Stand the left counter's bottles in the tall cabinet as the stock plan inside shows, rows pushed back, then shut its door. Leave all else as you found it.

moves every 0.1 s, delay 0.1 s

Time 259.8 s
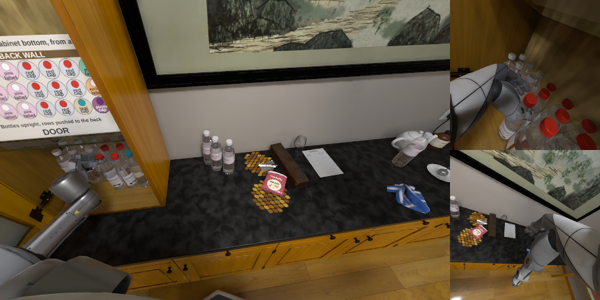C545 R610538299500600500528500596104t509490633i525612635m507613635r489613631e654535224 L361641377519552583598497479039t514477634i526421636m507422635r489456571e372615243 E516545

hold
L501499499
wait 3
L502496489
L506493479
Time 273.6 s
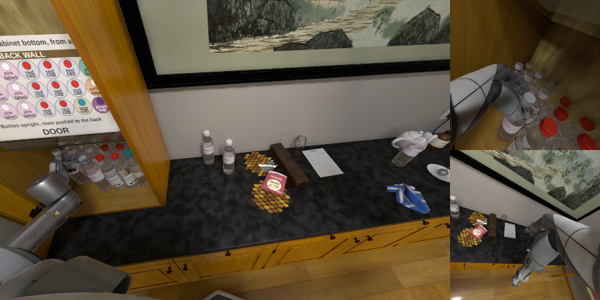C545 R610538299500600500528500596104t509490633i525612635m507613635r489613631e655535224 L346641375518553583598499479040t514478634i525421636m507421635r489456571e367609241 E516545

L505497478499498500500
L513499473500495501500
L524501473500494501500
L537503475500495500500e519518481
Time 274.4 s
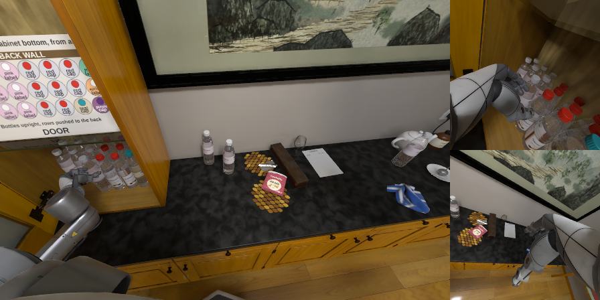C545 R610538299500600500528500596104t509490633i525612635m507613635r489613631e654535224 L366641358509554584599500489040t514478634i525421636m507421635r489456571e378618227 E516545

L553496485e522517495
L553496485e523517497
L553496485e524517498
L553496486e526518500
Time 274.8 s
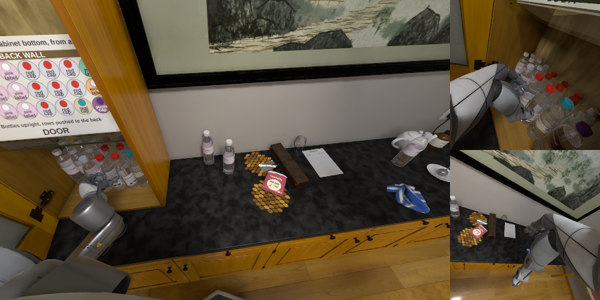C545 R610538299500600500528500596104t509490633i525612635m507613635r489613631e654535224 L389640352509554584599500490040t514478634i525421636m507421635r489456571e388626224 E516545

L553496487e528518502
L553496488e531519504
L553496490e533519507
L554497495e534519512
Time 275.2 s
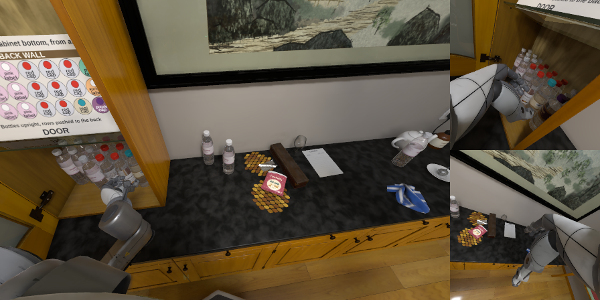C545 R610538299500600500528500596104t509490633i525612635m507613635r489613631e654535224 L411638346509554584599500490040t514478634i525421636m507421635r489456571e400634224 E516545

L553497500e535518518
L551497507500502500500e535518524
L549497514e535517529
L547497520500502499500e533514536
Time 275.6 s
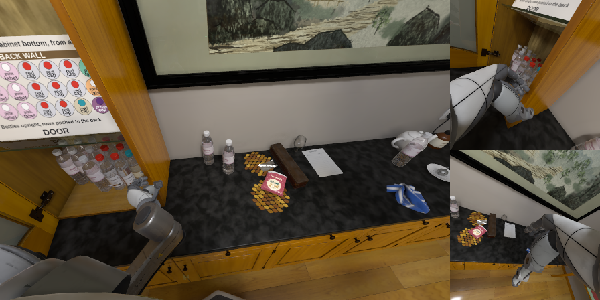C545 R610538299500600500528500596104t509490633i525612635m507613635r489613631e654535224 L434637346509554584599500489040t514478634i525421636m507421635r489456571e415642231 E516545

L546497525500503499500e521510547
L545498528e517506552
L543498530499503500500e515502556
L542497531e521500552
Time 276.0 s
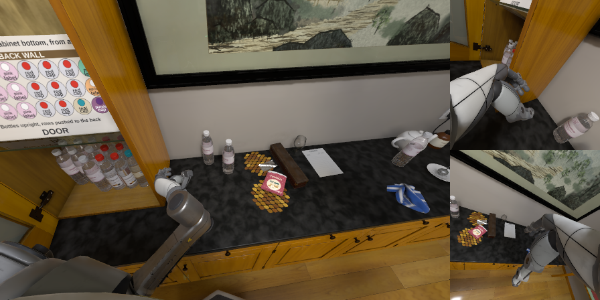C545 R610538299500600500528500596104t509490633i525612635m507613635r489613631e654535224 L454636356511554584599500487040t514478634i525421636m507421635r489456571e425646249 E516545

L542497531500502500500e529499544
L543496531500503499500e534497538
L542496530e534495535
L542497531500503500500e534493535
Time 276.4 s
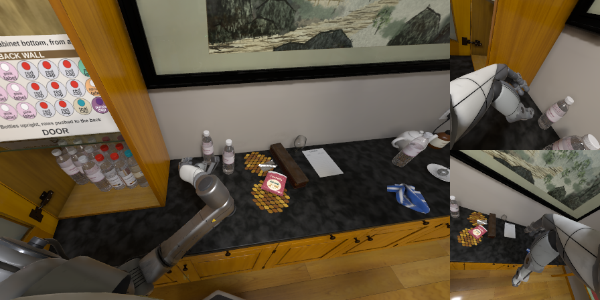C545 R610538299500600500528500596104t509490633i525612635m507613635r489613631e654534223 L473635370514554583599500484040t514478634i525421636m507421635r489456571e437646268 E516545

L542497531500503500500e534491533
L541497531e534488532
L539497529499502499500e532486530
L533498524
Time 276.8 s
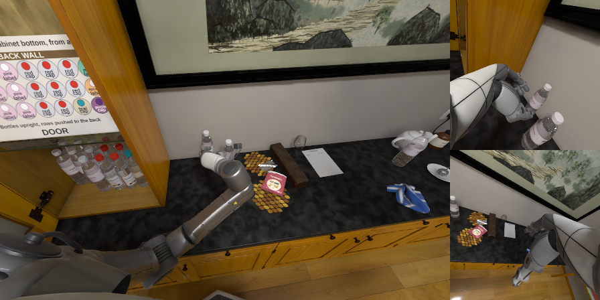C545 R610538299500600500528500596104t509490633i525612635m507613635r489613631e654534223 L492634383516554583598500481040t514478634i525421636m507421635r489456571e452642283 E516545

L524498518500502500500
L512498509
L502499502500501499500
hold
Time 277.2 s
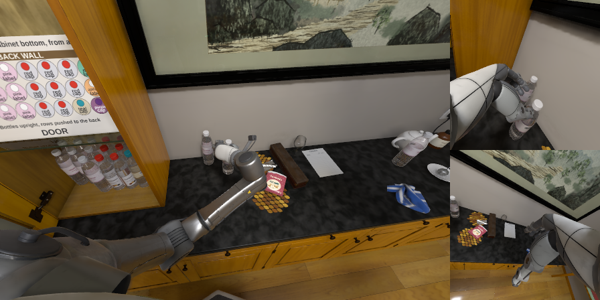C545 R610538299500600500528500596104t509490633i525612635m507613635r489613631e653534223 L503634392517555582598501479040t514478634i525421636m507421635r489456571e460638290 E516545

hold
hold
hold
L498500500
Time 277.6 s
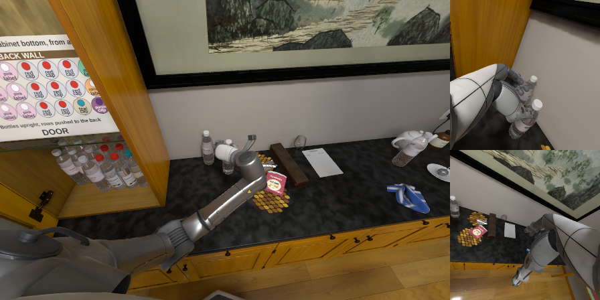C545 R610538299500600500528500596104t509490633i525612635m507613635r489613631e654534223 L503634392518554582598500479040t514478634i525421636m507421635r489456571e461638290 E516545

hold
hold
L498499499
L498499499
hold
